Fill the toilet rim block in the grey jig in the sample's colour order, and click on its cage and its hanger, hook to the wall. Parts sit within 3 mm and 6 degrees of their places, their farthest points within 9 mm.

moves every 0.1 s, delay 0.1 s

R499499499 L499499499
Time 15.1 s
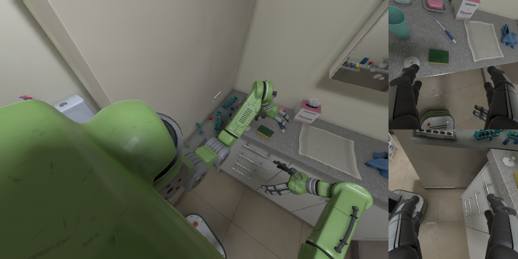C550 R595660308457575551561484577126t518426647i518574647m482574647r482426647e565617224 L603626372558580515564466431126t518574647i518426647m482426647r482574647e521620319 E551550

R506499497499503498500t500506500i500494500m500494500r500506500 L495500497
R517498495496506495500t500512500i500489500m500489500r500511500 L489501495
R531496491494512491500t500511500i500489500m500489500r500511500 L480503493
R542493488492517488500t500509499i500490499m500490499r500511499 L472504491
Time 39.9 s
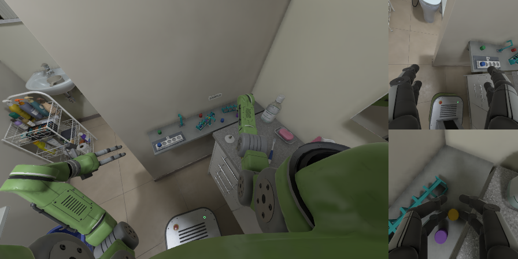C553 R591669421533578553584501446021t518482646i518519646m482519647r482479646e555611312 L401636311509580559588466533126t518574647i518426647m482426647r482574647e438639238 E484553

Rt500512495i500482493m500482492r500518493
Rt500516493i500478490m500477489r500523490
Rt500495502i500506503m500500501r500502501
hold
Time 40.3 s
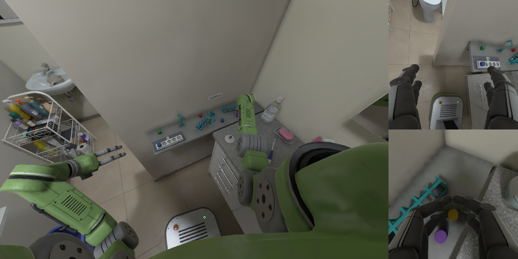C553 R591669421533578553584501446000t518492642i518505641m482516645r482482646e555611312 L401636311509580559588466533126t518574647i518426647m482426647r482574647e438639238 E484553

R499493499
R499488499r500503500
R500482499
R500482498r500503499
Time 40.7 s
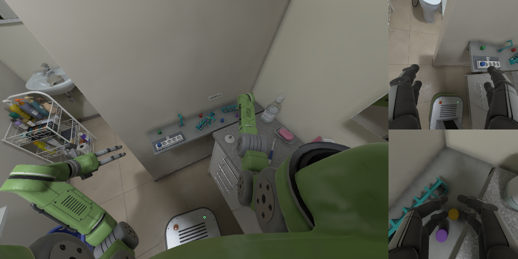C553 R590668421533578553584501446017t518483646i518516647m482519647r482481647e554611312 L401636311509580559588466533126t518574647i518426647m482426647r482574647e438639238 E484553

R500486499m500497499r500503499
Rr500504499
Rm500496499
Rr500504499
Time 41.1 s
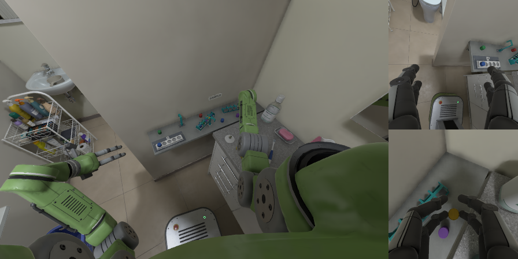C553 R591662421533578553584501446018t518483646i518517647m482519647r482482647e555609312 L401636311509580559588466533126t518574647i518426647m482426647r482574647e438639238 E484553

hold
R498498498500499500500m500495498r500504498
R492496496500497500500
R483493492500494500500
R470489488500489500500m500495498r500505498
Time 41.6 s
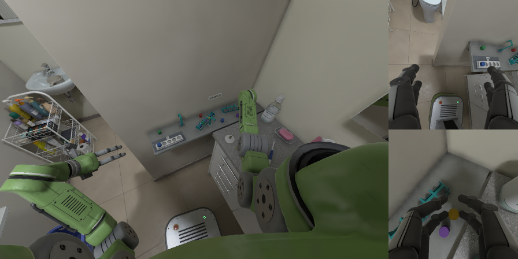C553 R589662421532578553585501447018t518483646i518517647m482518647r482482647e554609311 L401636311509580559588466533126t518574647i518426647m482426647r482574647e438639238 E484553

R459484484500484500500
R452482482500482500500m500494499
R449481481500481500500e487508476
R449481481500481500500e488508478
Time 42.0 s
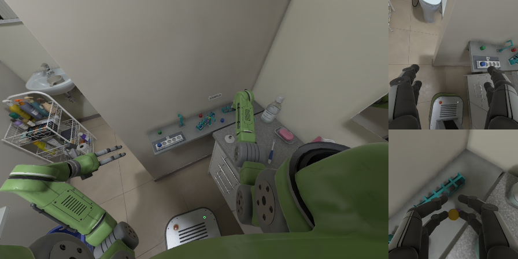C553 R574656415522578559594500465018t518483646i518517647m482518647r482482647e550613302 L401636311509580559588466533126t518574647i518426647m482426647r482574647e438639238 E484553

R448482481500480500500r500506499
R448482482500480500500m500494498
R449482481499480501500m500493498
R449483480499480501500
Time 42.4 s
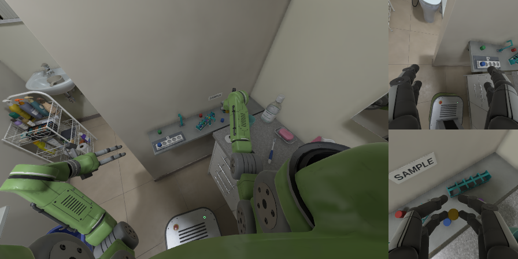C553 R552649408506578563600500491018t518483646i518517647m482518647r482482647e545615293 L401636311509580559588466533126t518574647i518426647m482426647r482574647e438639238 E484553

R448485479500480500500m500493497
R448488479500480500500r500507498
R449491478499479501500
R449495476499479501500
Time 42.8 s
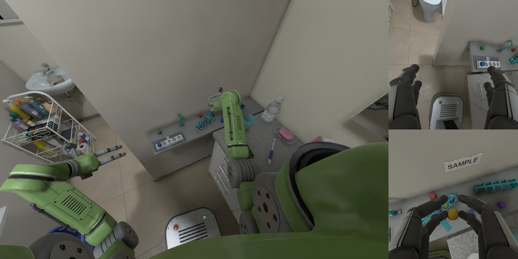C553 R531643400489578562598499519018t518483646i518517647m482518647r482482647e542614287 L401636311509580559588466533126t518574647i518426647m482426647r482574647e438639238 E484553

R449497475500479501500m500493498r500508497
R449501474500480500500
R450504474499480500500
R451508473499479501500
